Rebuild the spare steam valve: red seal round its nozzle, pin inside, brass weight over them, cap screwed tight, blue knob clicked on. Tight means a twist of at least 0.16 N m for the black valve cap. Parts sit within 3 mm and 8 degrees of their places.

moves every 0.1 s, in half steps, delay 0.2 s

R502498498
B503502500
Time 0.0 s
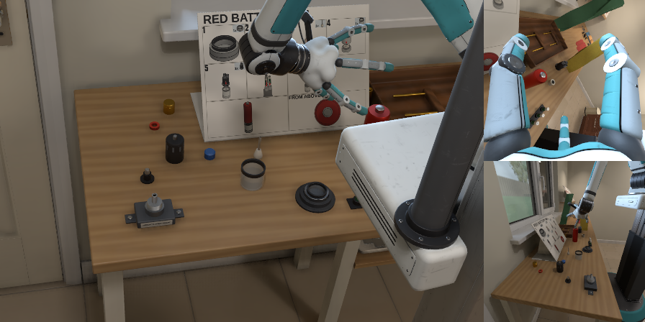C542 R575720560584538538542497409158t500410647i585472647m553573647r447573647l415472647e556604507

B511506500
R502500502 B522511500
B532516500
B539520500
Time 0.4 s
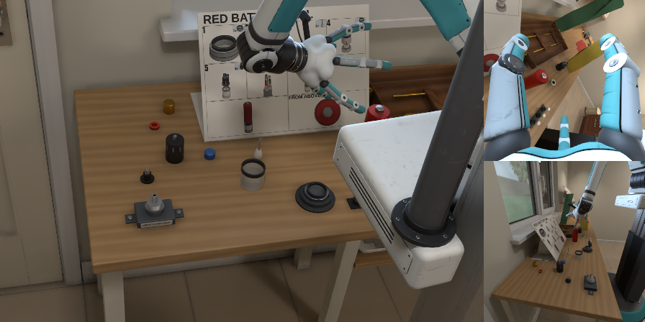C542 R573719562584538538542497409158t500410647i585472647m553573647r447573647l415472647e554605509

B542522500
B541521500
B538519500
B532517500
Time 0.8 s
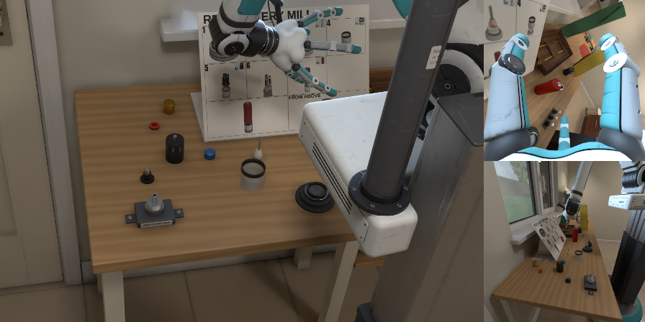C542 R559720576585537538542497409158t500410647i585472647m553573647r447573647l415472647e542605522

B523512500
B512506500
hold
hold
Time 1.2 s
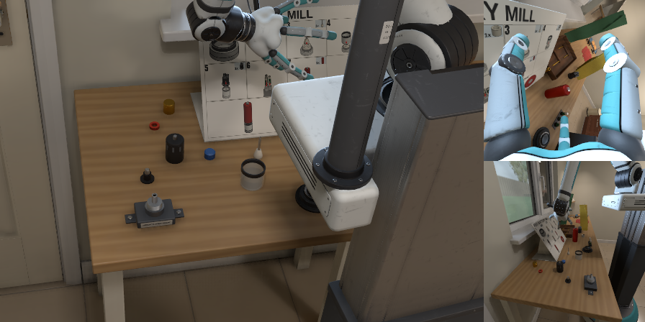C542 R549720586585537538542497409158t500410647i585472647m553573647r447573647l415472647e531604533

hold
hold
hold
hold
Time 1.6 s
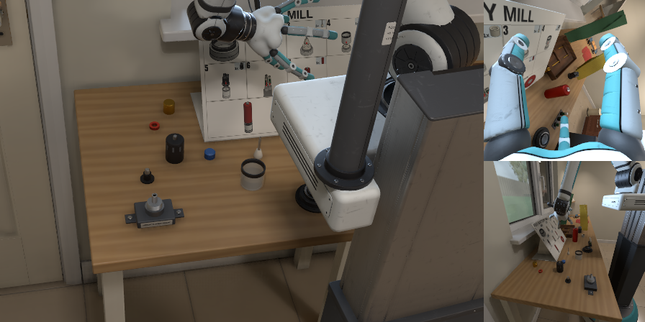C542 R549720586584538538542497409158t500410647i585472647m553573647r447573647l415472647e530604533

hold
hold
R500500498499498508500t500503500i497501500m498497500r502497500l503501500
R496502498498498518500t500507500i493502500m496494500r504494500l507502500
R492504499497498526500t500510500i491503500m494492500r506492500l509503500
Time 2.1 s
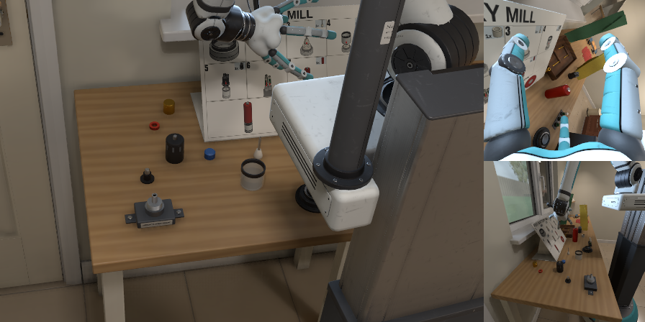C542 R549720586585537538542497409158t500410647i585472647m553573647r447573647l415472647e530604533

R488504499497496530500t500511500i490503500m494492500r506492500l510503500
R486504497497494532500t500509500i490503500m494492500r506492500l510503500
R484506498497494534500t500506500i490503500m494491500r506491500l510503500
R482506498495496537500t500505500i490504500m494491500r506491500l510504500
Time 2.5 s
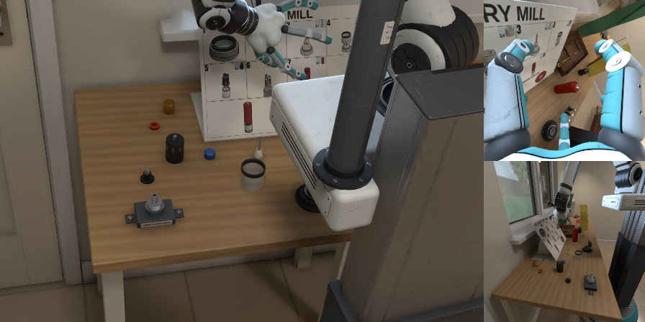C542 R546722586574555539545504411140t500422647i574476647m546563647r454563647l426476647e536596530

R480504498495496535500t500505500i490504500m494491500r506491500l510504500
R478502498497496534500t500506500i490504500m493491500r507491500l510504500
R474504497497496534500t500507500i490503500m493491500r507491500l511503500
R472504497497494534500t500508500i489503500m493491500r507491500l511503500
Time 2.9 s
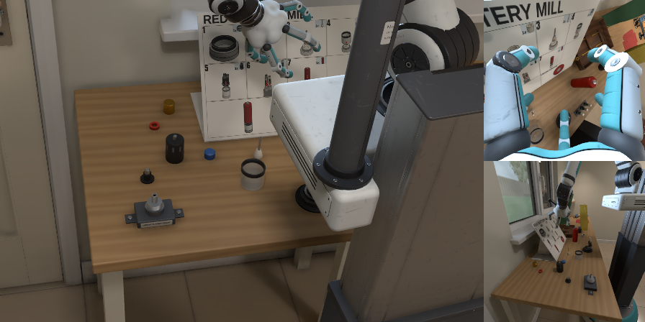C542 R541724586558571540546512412121t500428647i564479647m540554647r460554647l436479647e541590527

R468504497497494536500t500509500i489503500m493491500r507491500l511503500
R461502496495496537500t500509500i489503500m493491500r507491500l511504500
R455502494495496535500t500509500i489504500m493490500r507490500l511504500
R447502495497496534500t500509500i489504500m493490500r507490500l511504500
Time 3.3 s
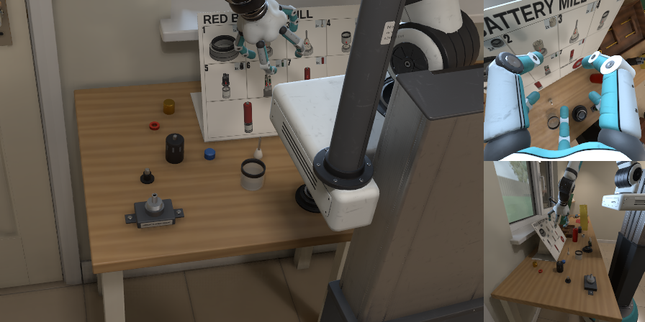C542 R534725586536584540544522413098t500438647i552483647m532544647r468544647l448483647e548585524

R439500496497496534500t500510500i488504500m493490500r507490500l512504500
R429500493497496534500t500510500i488504500m493490500r507490500l512504500
R419500492497496534500t500511500i488504500m493490500r507490500l512504500
R411502491497496532500t500511499i494502499m496495499r504495499l506502499
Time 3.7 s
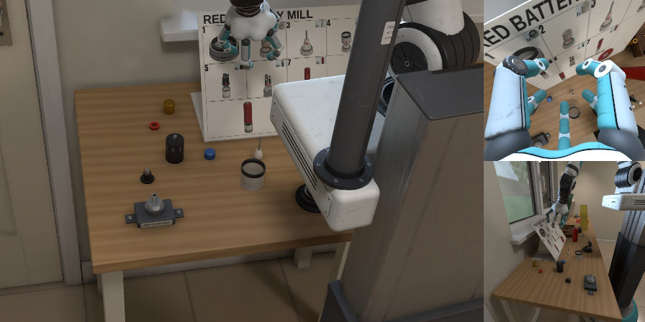C542 R521726585512592538540531414072t500449647i539487647m524533647r476533647l461488647e551582522

R405504491497496530500t500511499i494502499m496495499r504495499l506502499
R403510491497496526500t500511500i496501500
R405518491496498522500t500508500i499500500m500499500r500499500l501500500
R413528492494498517500t500505498i490503496m494491496r506491496l510503496
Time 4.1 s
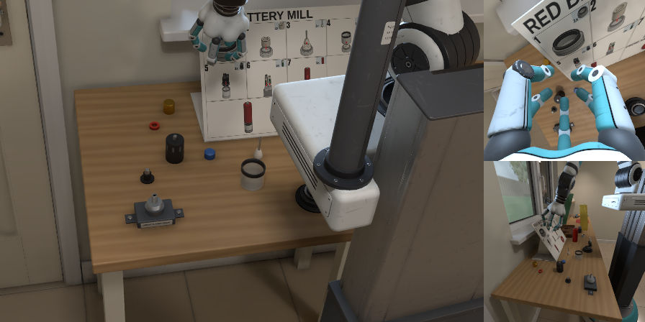C542 R500727583489593536534538414049t500462646i529491647m517524647r483524647l471491647e548584522

R423536495491496513500t500501500i499500500m500499500r500499500l501500500
R441542498491498509500t500503501
R458548500488500505500t500506499i494502498m496495498r504495498l506502498
R464564503486504499500t500500501i502500501m501502501r499502501l498499501
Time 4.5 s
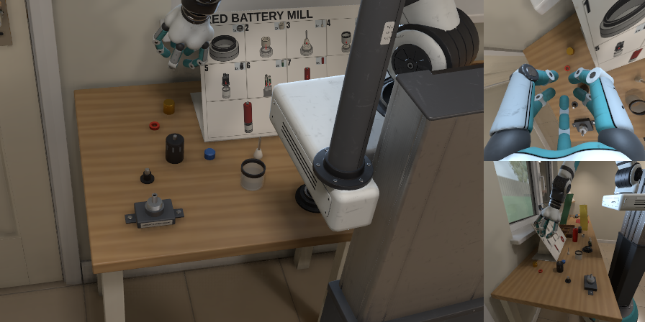C542 R480733581477592531531538413034t500470645i523493645m514519645r486519645l478493645e538591525

R467582509483508494500t500501500i501500500m500501501r500501501l499500501
R475594512481512488500t500499501i504499502m503504502r497504502l495499502
R485594513478512484500
R493592513476512482500
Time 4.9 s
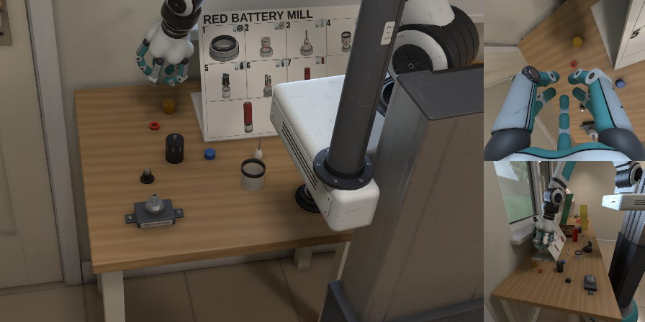C542 R471748582479595522528528408034t500472647i523493646m514519646r486519646l477492646e529604532

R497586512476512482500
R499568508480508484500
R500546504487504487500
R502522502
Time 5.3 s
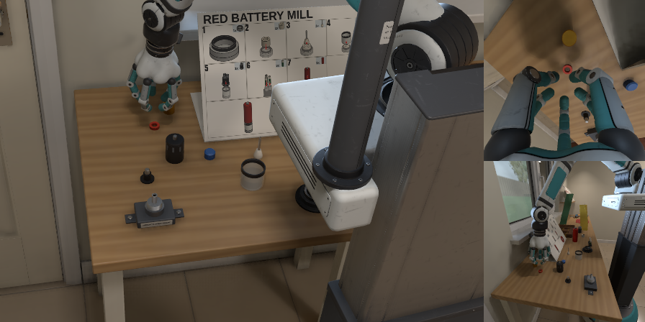C542 R468771585495600504521505402037t500473647i525492647m516521647r484521647l474492647e520631541

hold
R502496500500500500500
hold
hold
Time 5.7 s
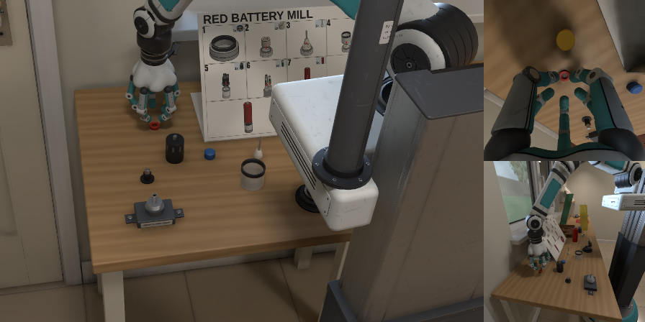C542 R468776586500600500521500402037t500473647i525492647m516521647r484521647l474492647e519635542

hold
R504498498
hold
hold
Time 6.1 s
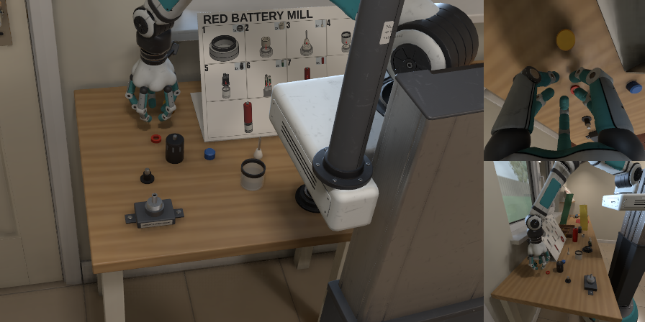C542 R468776586500600500520500402037t500473647i525492647m516521647r484521647l474492647e519635542

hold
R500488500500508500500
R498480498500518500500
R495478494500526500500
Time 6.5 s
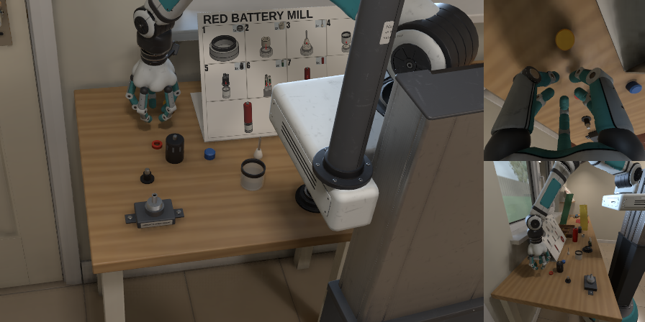C542 R468776585500600500520500402037t500473647i525492647m516521647r484521647l474492647e519635542

R493482489500530500500
R489486487500532500500
R487492487500534500500
R487496489500536500500
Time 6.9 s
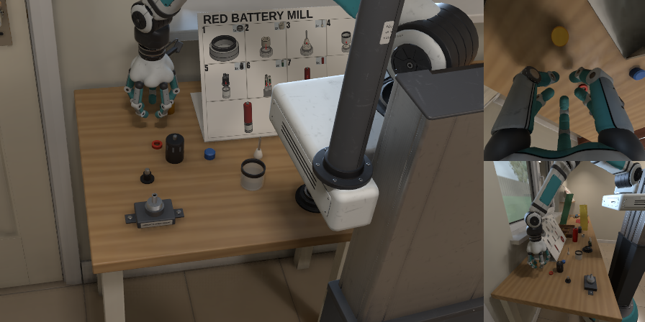C542 R467772585500600500503500400037t500473647i525492647m516521647r484521647l474492647e519633541

R489498489500536500500
R491498491500536500500
R491500493500534500500
R493500495500534500500
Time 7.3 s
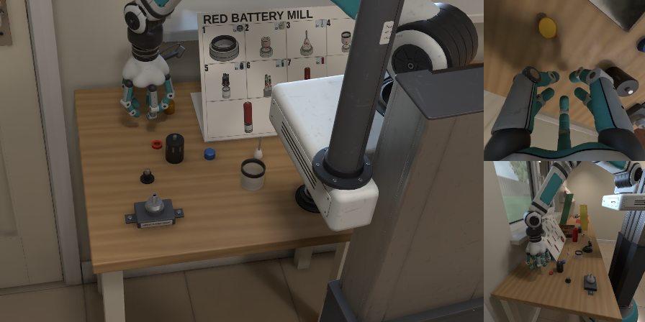C542 R464771582500600500476500403037t500473647i525492647m516521647r484521647l474492647e518633539

R496498496500536500500
R498496498500536500500
R500496500500534500500
R502496500500534500500
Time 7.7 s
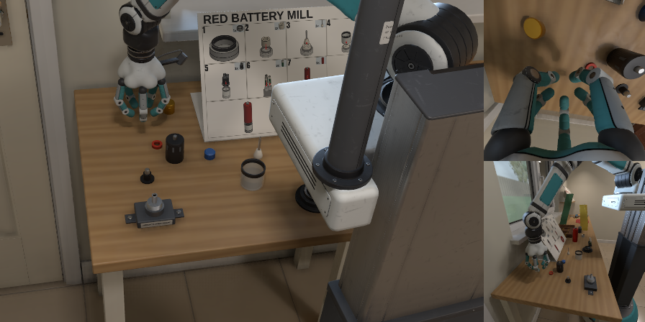C542 R462772581500600500450500413037t500473647i525492647m516521647r484521647l474492647e517634539

R504496500500536500500
R504496498502536500500
R504494498502534500500
R506494497500534502500
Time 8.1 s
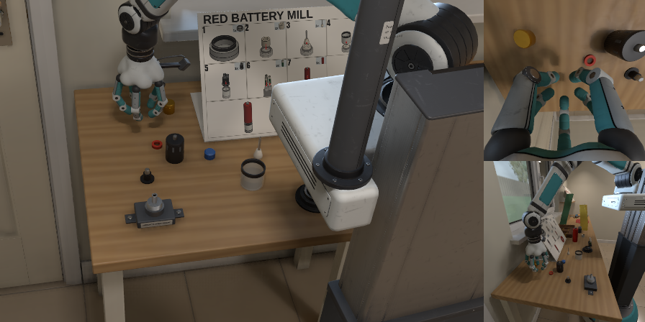C542 R461771581501600500429500430037t500473647i525492647m516521647r484521647l474492647e517634539

R508496497500536502500
R508496495500536500500
R505496493500534500500
R507496491500534500500
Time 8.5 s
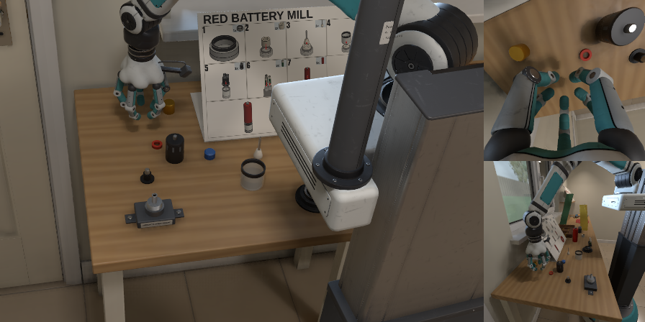C542 R462771581500600500411500454037t500473647i525492647m516521647r484521647l474492647e517632539

R509496489500536500500
R511496487500536500500
R511498485500534500500
R509498485500534500500
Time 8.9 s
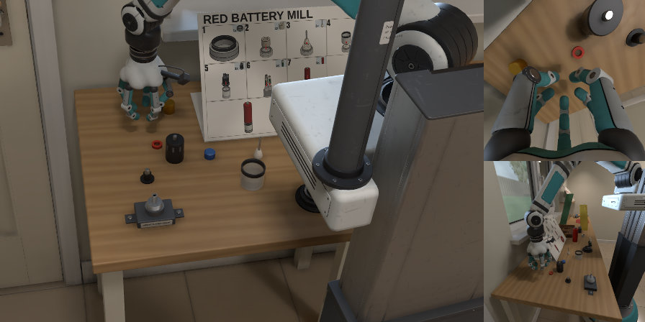C542 R463770580500600500403500477037t500473647i525492647m516521647r484521647l474492647e517631538

R509498485500532500500
R506498483500526500500
R506500483500520500500
hold
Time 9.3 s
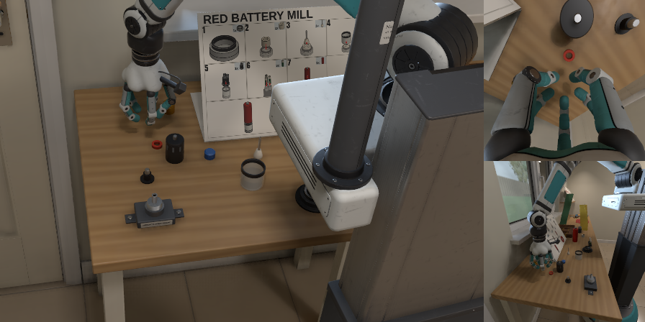C542 R465770576501600500400501505037t500473647i525492647m516521647r484521647l474492647e517629537

R504498496
hold
hold
hold
hold
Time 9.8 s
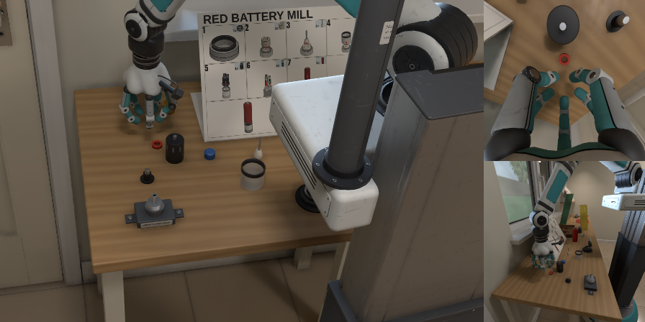C542 R465771574501600500401501511037t500473647i525492647m516521647r484521647l474492647e517628536

hold
R504496498
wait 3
R515510489
R526522477500500502500
R528528473
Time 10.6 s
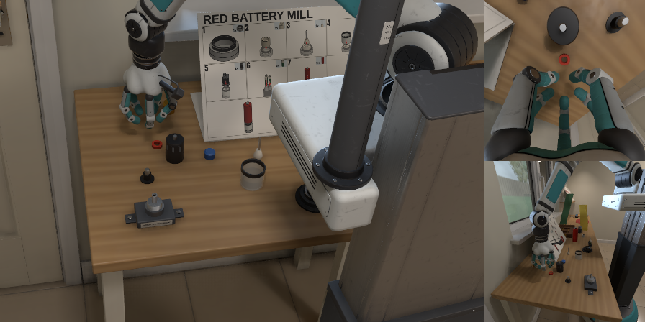C542 R466770574501600500401501511037t500473647i525492647m516521647r484521647l474492647e517628536

R524528478
R515518487
hold
hold
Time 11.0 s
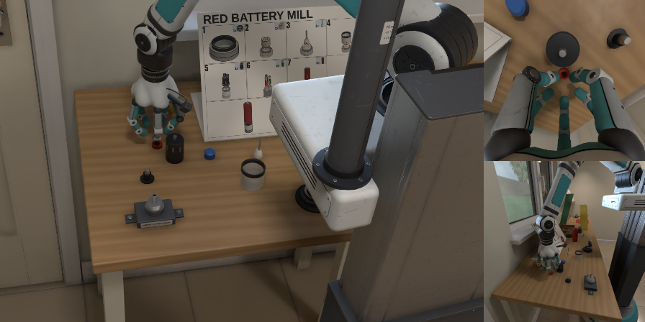C542 R471777569500600500401500511037t500473647i525492647m516521647r484521647l474492647e516629536

hold
R504498500
R502502500
R500506500
R500508500
R500506500
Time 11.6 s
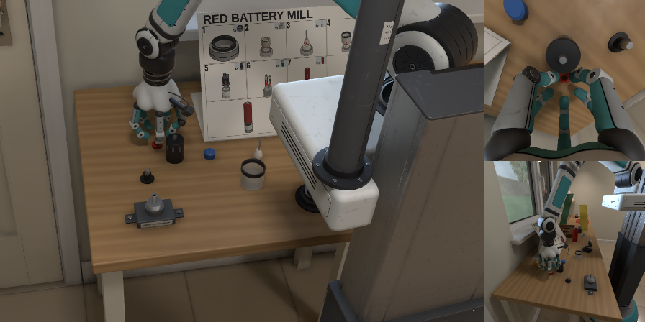C542 R471778569500600500401500511037t500473647i525492647m516521647r484521647l474492647e516629536

R502506500
R502506500
R502506502
R500506500
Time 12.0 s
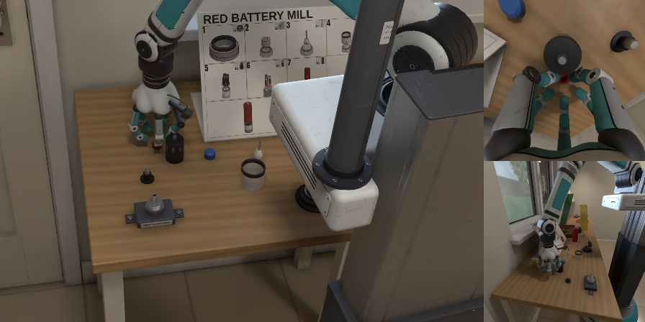C542 R471780569500600500401500511037t500473647i525492647m516521647r484521647l474492647e516631537

R502506500
R502506500
R502508500
R502508498
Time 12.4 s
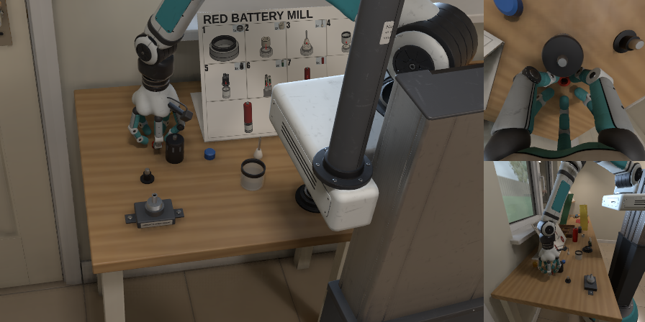C542 R471782570500600500401500511037t500473647i525492647m516521647r484521647l474492647e516633537

R502508498
R502508498
R504508500
R502508500
